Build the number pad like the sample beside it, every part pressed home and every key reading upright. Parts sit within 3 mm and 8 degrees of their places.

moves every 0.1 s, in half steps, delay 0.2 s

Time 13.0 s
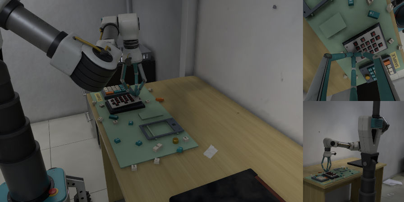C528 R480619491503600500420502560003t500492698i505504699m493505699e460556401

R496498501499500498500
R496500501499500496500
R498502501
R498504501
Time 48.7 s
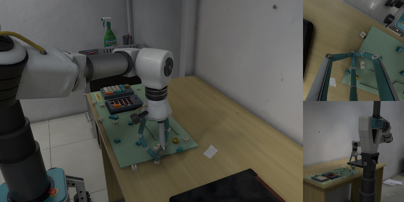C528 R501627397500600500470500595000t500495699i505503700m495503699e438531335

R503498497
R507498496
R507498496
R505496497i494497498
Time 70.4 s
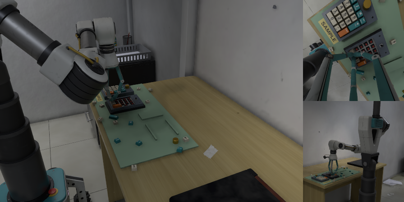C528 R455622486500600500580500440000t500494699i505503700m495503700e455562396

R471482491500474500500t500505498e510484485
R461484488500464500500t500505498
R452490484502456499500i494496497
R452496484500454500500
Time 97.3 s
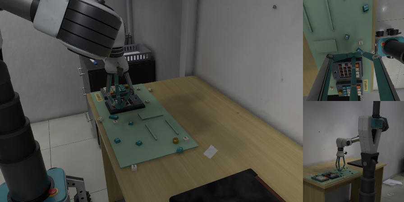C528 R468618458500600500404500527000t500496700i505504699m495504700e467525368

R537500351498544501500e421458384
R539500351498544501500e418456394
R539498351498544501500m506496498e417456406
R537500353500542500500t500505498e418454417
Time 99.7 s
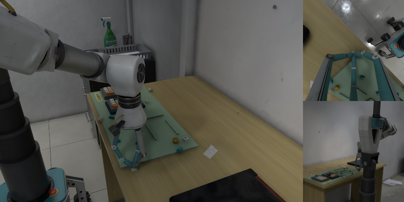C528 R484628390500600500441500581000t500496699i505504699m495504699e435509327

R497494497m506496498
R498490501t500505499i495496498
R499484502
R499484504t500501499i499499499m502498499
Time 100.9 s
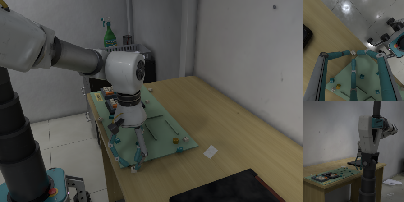C528 R484626389500600500441500581026t500481699i516510699m483510699e434508326

R496504499498498501500
R493510498498496499500
R494516500
R496516501
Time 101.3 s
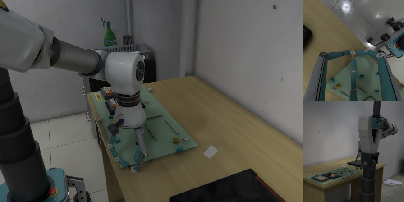C528 R483626388500600500441499581026t500480699i517510699m483510699e433508325

R496512501
R498508501t500502500i498499500m502499500
Rt500508500i496498500m506496500
Rt500504500m503498500
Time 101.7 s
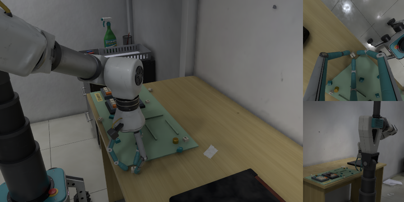C528 R483629388500600500440500580026t500480699i517510699m483510699e434509326

Rt500504500i496498500m504498500
Rt500499500i496498500m499500500
Rt500501500i499499500m502499500
Rt500504499i496498498m505496498
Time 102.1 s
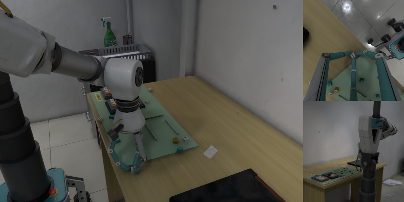C528 R483630388500600500440500580016t500486699i512507699m487508699e434509326

R498488501i497498498m506496498
R498480501t500504499i497498499
R498470501t500504499
R497466505
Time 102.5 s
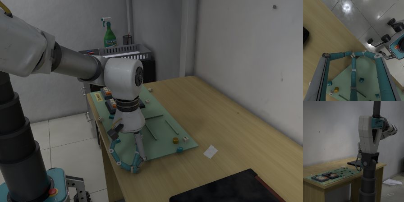C528 R483629388500600500440500580012t500487699i509505698m489508699e434509326

R493460514498504501500
R489454530497510503500
R485456560497520503500
R479464591495530503500
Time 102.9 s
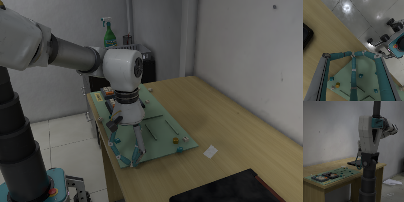C528 R483623389500600499441501581012t500487699i509505698m489508699e433508325

R472478619493540506500e570530554
R466488637491548506500m503495499e589540578
R467494648489552505500
R464496651488552503500
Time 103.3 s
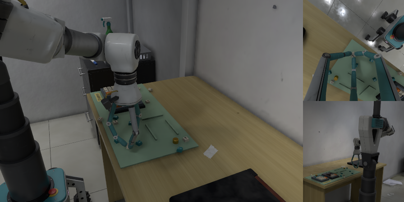C528 R479618405497600497457502590012t500487699i509505698m489508699e440511330

R464498651488552503500
R463498649488552503500
R463498649488552503500e571546632
R463496649488552501500e562540639
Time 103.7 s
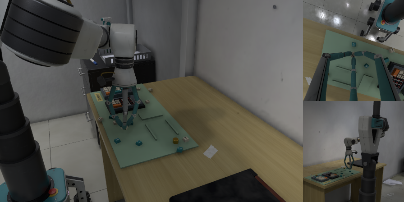C528 R473617430493599491487508599012t500487699i509505698m488507699e457520348

R463496649487552499500e553536643
R463498649487552499500
R463498649485552500500
R465498648485552498500
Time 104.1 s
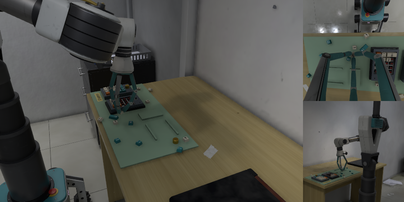C528 R467617456488598486518516597012t500487699i509505698m488507699e469527373

R466500637487548497500
R470506620489542497500
R476510589491530498500
R484514558493520498500e494508564
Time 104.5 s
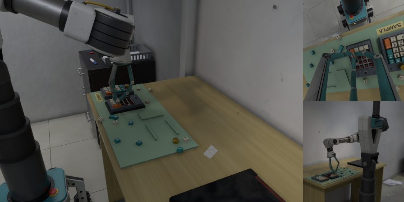C528 R461617481484597481546524586012t500487699i509505698m488507699e473534401

R491512529
R495508512
hold
R498500501
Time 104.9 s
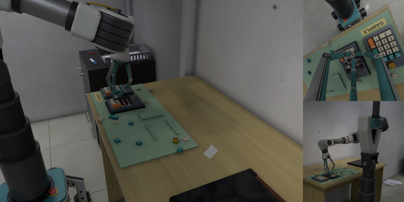C528 R458620490482596479556527578012t500487699i509505698m488507699e472536415

hold
hold
R501506502502500501500
R501512502504500501500
R500514500504500501500
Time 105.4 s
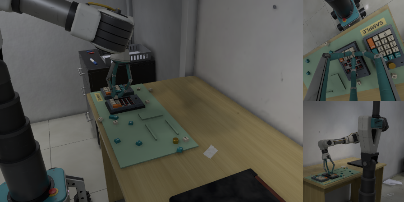C528 R458620490483596479556527579012t500487699i509505698m488507699e471536415

R498510501
R498506501
hold
Rt500503499i498499499m505498498
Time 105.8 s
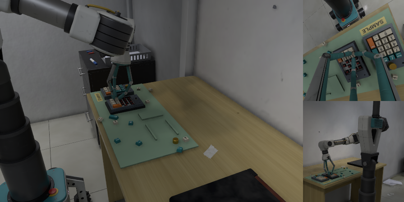C528 R459623491482597481555526579012t500487699i509505698m488507699e471537413

R496500501m503499499
Rt500501500i499500500m501500500
Rt500499500i501500500m499500500
Rt500498500i502501500m498500500
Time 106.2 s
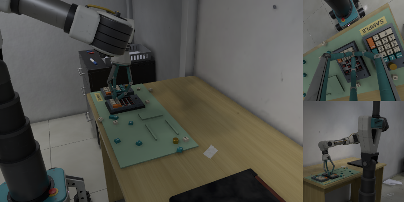C528 R459623491482597481555526579009t500489699i508505698m490506699e471538414

Rt500497500i502501500m498501500
R498500501t500497500i503502500m497501500
Rt500495500i504502500m496502500
Ri503502500
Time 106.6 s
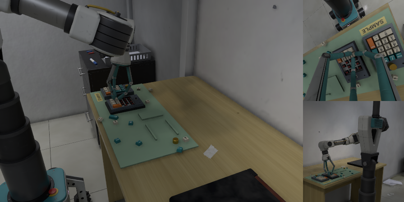C528 R458623491482597481555526579013t500486699i510506698m488506699e471538414

hold
Rt500499501i502501501
Ri502501501m500501501
R499494502i502501501
R499488502501500498500m500501500
R500480500508500492500i501501500
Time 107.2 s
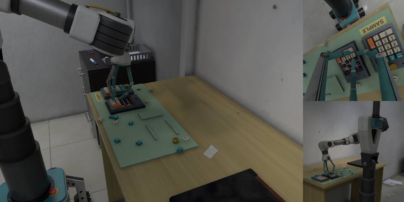C528 R459623491482597481555526579023t500482699i515508699m484509700e471538414

R501476496516500483500t500503500i498499500m503498500
R501478489523500477500t500505500i496498500m504498500
R501482487525502477500t500505500m504498500
R501488487521502480500t500505500i496498500m505498500
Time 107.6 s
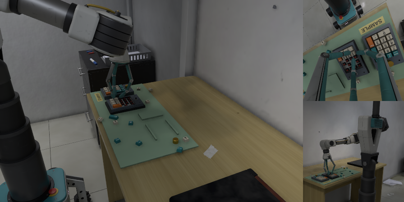C528 R459620491488598487557517580021t500483700i514508699m486508700e471537410

R500490492515500486500t500505500i496498500m504498500
R497494497508500492500t500505500i496498500m504497500
Rt500505500i496498500m504497500
Rt500505500i496498500m504497500
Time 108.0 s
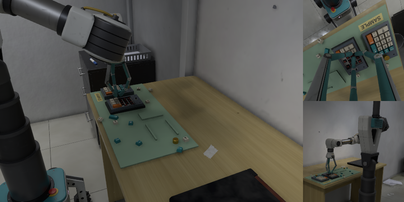C528 R461619489499600499558501581008t500490700i509506699m491505699e471537400

Rt500505500i496497500m504498500
Ri496497500m504498500
R496500501t500504498i497498498m504497498
R488504501t500507497i494496497m507495497
R480510501i494496497m507495497
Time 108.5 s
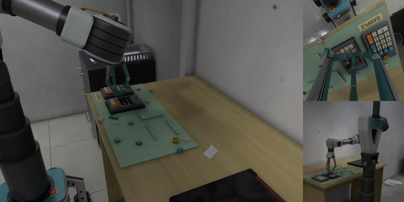C528 R461619489500600500558500581000t500495700i506504700m494504701e471537399

R482512503t500506498
R488512501i494496498
R496510501
R498508501
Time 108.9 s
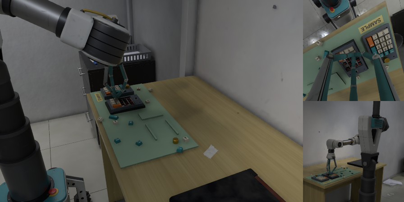C528 R458620490500600500558500581000t500496700i505504699m495503700e470539399

R498504501500494500500
R496502501500490500500
R496502501500490500500
R496502501500492500500m507496497
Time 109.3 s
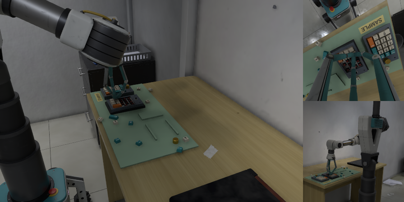C528 R458622490500600500557500582000t500495700i505504700m495503700e470539400

hold
hold
R498506501
R498510501
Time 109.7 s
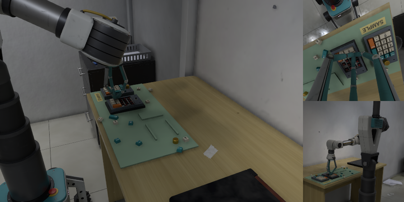C528 R458622490500600500554500584000t500495700i505504700m495503700e470539400

R498520501
R496532501
R496538501
R496542501
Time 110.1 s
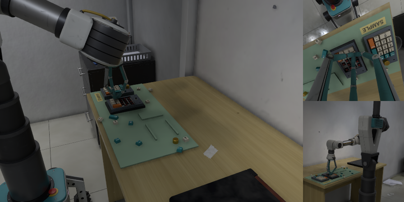C528 R458622490500600500553500585000t500495699i505503699m495503699e470539400

R496544501
hold
hold
R496522499e499502490
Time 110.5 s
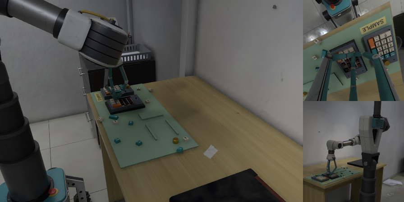C528 R458622490501600501553499585000t500494698i505502698m495502698e470540400

R496504499m507497499
R496492499t500502500i498499500m502499500
R495482497500502500500t500492500i506503500m494504500
R498476486502506499500t500486500i511506500m489507500
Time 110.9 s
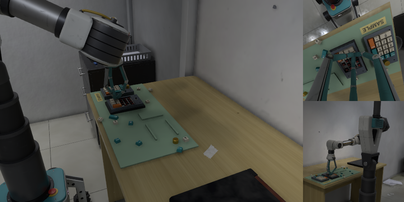C528 R458622490500600500553500585000t500495699i505503699m495503699e470539400

R501476467502512499500t500487500i511506500m489506500
R506480430500522500500
R510486398500532500500
R512490377500540500500
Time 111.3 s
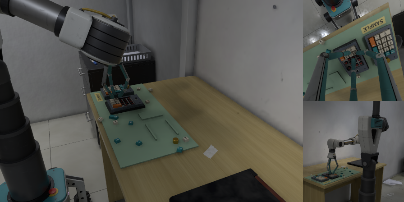C528 R459619486500600501557500582024t500481699i516509699m484509699e471538397

R512498375500540500500e470478371
R508512398500534500500
R505526432498522501500
R501532467498512501500
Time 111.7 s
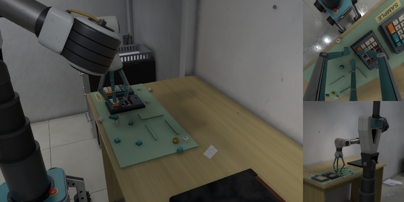C528 R461618466500600501574499567027t500480699i517510699m483509699e467536377

R499528488
R499518498
hold
hold
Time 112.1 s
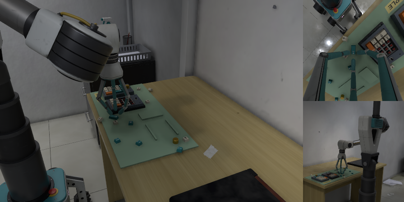C528 R462623459500600500579500561027t500480699i517510699m483509699e464536369

hold
R496506501
R496514501500502500500
R496520501
R498520501
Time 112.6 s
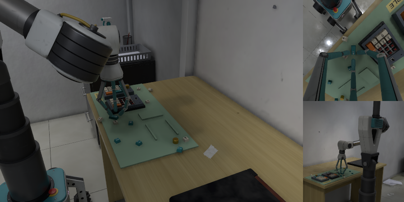C528 R462624459500600500579500561027t500480699i517510699m483509699e463536369

R499514502
R496508501t500502500i498499500m502499500
Rt500508500i496498500m504498500
R498500501t500504500m504498500
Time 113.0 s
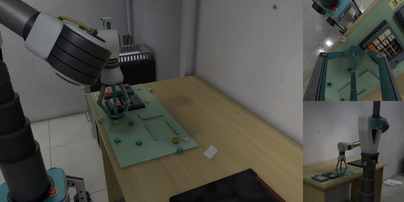C528 R462628459500600500580500561027t500480699i517510699m483509699e463538369

Rt500504500i496498500m504498500
Rt500504500i496498500m504498500
Ri501500500m504498500
Rt500503499i496497499m504498499
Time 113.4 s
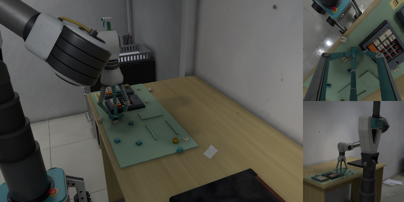C528 R462628459500600500580500561017t500486699i513508699m487507699e462538369

Ri494496497m504498498
Rt500504498i492494497m505497498
R496490501i493495498
R496482501t500505499i494495499
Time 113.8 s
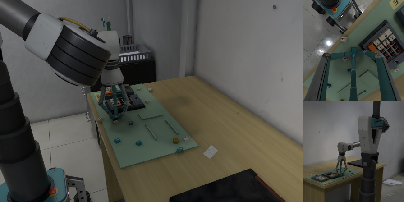C528 R462628459500600500580500561014t500487699i512508699m489506699e462538369

R498472501
R499468502500498500500
R503462512500490500500
R511458524500476500500
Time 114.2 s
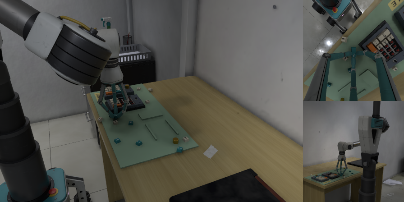C528 R462626459500600500580500561013t500487699i512508700m490506699e463537369

R524460550499450498500
R534468572500426500500e537474567
R542484588500410500500e539476583
R545498589500408500500e535476584
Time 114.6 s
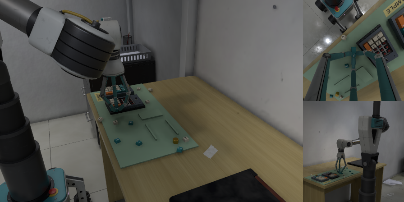C528 R464619463500600501571500571013t500487700i512508700m490506699e465534372

R534508572499426498500
R524510550499448498500
R511510526502472499500
R503508510
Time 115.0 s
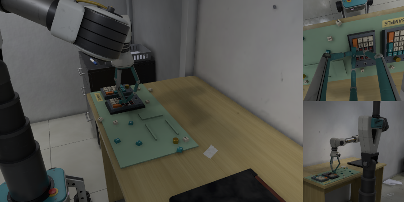C528 R471618477499600500526500596013t500487700i512508700m490506699e472531387

R498504501500496500500
hold
Ri494494497m504498499
hold
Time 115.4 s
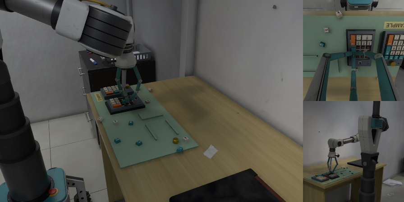C528 R473620480499600501514500599013t500487700i512508700m490506699e472531390

hold
R498506499
R498512499501500502500
R498516499
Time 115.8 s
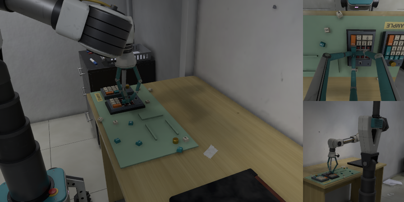C528 R473620480499600500514500599013t500487700i512507700m490506699e472531390

R498512499
R498508501
R498504501
hold
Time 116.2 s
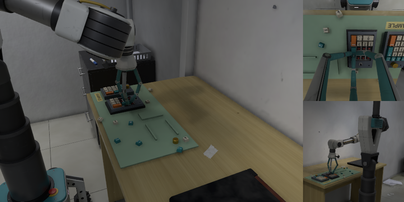C528 R473623480498600500514500599013t500487700i512507700m490506699e472532390

R498500501t500504499i496496498m502499499
Rt500501500i498499500m501500500
Rt500499500i501500500m499500500
Rt500499500i501500500m499501500
Rt500498500i502501500m498501500
